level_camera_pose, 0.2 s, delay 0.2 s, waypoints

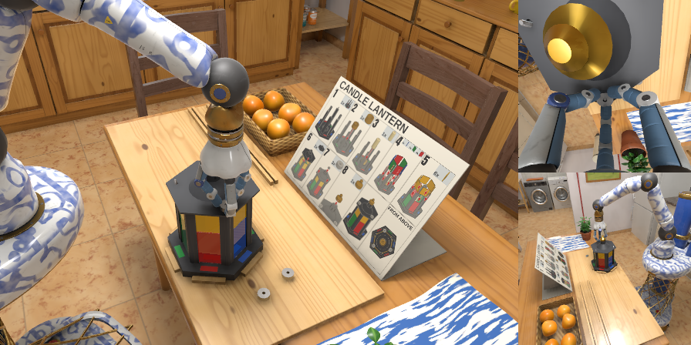R -48 561 629, -1 100 2, 96 2 -28, 18, tips 0 -16 144, 16 4 144, -14 11 146. Base. Camera 763, 2 61 79, 100 -3 0
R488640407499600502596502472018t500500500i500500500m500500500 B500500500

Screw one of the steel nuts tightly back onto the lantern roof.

R488640407498600502597502474003t501517491i468503483m521474481
